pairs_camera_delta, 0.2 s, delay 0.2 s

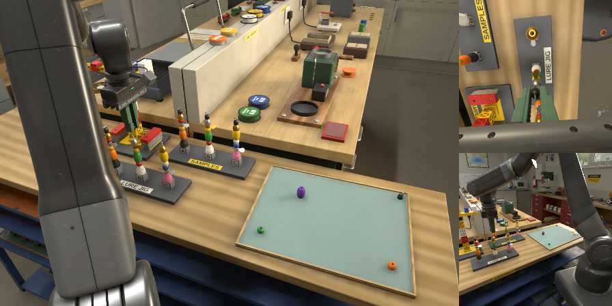R -252 -71 856, 3 82 58, -39 54 -75, 12. Base. Camera 624, -3 -82 -58

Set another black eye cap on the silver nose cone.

position x=-7 y=+1 z=+1 rotation rx=+0.0 ry=-0.2 rz=+0.1 grip=-12
